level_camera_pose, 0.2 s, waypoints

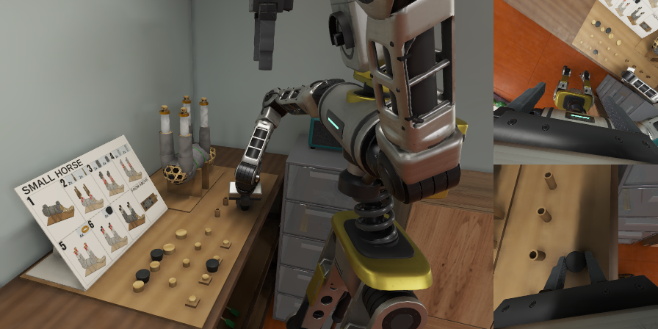R 13 628 1082, 0 84 54, 100 0 0, 35. L 29 66 621, 0 100 0, -5 0 100, 110. Base. Camera 648, 1 40 92, 100 -3 0
R503657520500584554600500500035 L507516405500600500495500600110 B500500500

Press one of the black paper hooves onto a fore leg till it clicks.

R503656520500584554600500500032
